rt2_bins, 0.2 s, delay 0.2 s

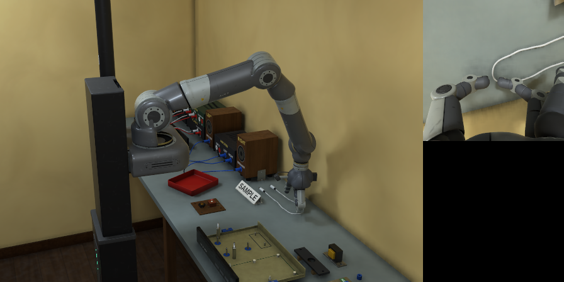R 641 42 831, 1 1 -100, 32 95 1, 14, tips 0 -20 158, 30 125 157, 0 18 160, -30 125 157. Base. Camera -293 -1682 1860, 29 89 -36, 95 -31 0

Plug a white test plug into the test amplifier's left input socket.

0 127 128 121 128 128 126 246 128 130 128 128 128 128 128 126 128 128 128 128 128 128 128
